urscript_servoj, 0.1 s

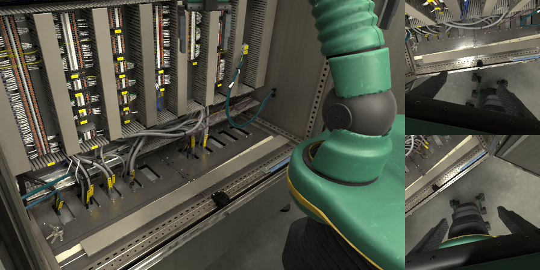R joints -10 -5 7 100 0 84 17, 367 -99 647, 0 0 -100, 0 -100 0, 110. L joints 13 24 1 77 0 79 -12, 521 303 571, 0 0 -100, 0 -100 0, 110. Torso joints 491. Base. Camera -269 597 812, 79 -30 -53, -33 -94 4
servoj([-0.1785, -0.0858, 0.1187, 1.7537, 0.0081, 1.4734, 0.2952]) # right
rq_move(0) # right
servoj([0.2326, 0.4246, 0.0148, 1.3448, -0.0052, 1.3729, -0.2168]) # left
rq_move(0) # left
set_torso([0.491])
set_base([0.000, 0.000, 0.0000])

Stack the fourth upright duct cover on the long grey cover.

set_base([0.000, -0.001, -0.0001])
